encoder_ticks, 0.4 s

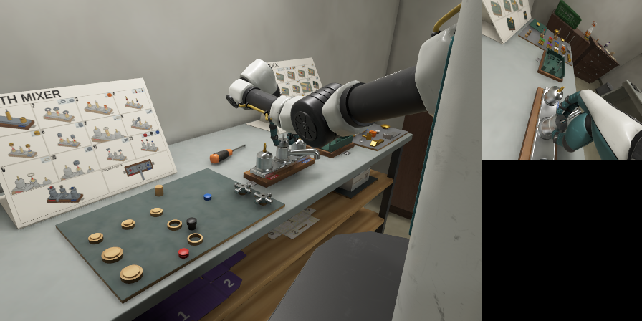R joints 54 33 36 -18 -95 94, 464 -646 99, 0 0 -100, -53 -85 0, 30, tips 15 24 124, 24 69 125, 5 69 125, -10 42 56, -22 41 51. Torso joints 352. Base. Camera 79 219 434, 48 -78 -39, -85 -53 2
2666,2419,2453,1847,963,3113,30,15,24,124,24,69,125,5,69,125,-10,42,56,-22,41,51,352,0,0,2048

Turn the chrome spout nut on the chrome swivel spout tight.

2622,2427,2521,1866,964,3065,34,15,21,124,24,72,125,5,72,125,-10,43,56,-22,40,51,352,0,0,2048
